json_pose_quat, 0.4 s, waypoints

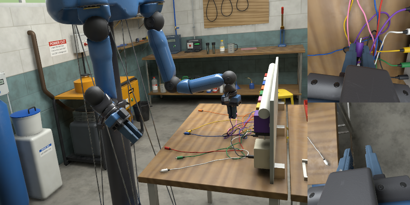R 392 -387 252, 65 20 -73, 30 -95 0, 28. L 465 340 111, 0 13 -99, 100 -2 0, 13. Base. Camera 1127 -1192 681, -60 76 -27, 80 59 -10
{"right": {"position": [0.392, -0.387, 0.252], "rotation": [0.055, -0.920, -0.140, -0.362], "gripper": 0.028}, "left": {"position": [0.465, 0.340, 0.111], "rotation": [0.047, -0.713, -0.698, -0.047], "gripper": 0.013}, "base": [0.000, 0.000, 0.000]}

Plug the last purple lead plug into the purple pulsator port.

{"left": {"position": [0.510, 0.221, 0.145], "rotation": [0.047, -0.845, -0.527, -0.078], "gripper": 0.000}}
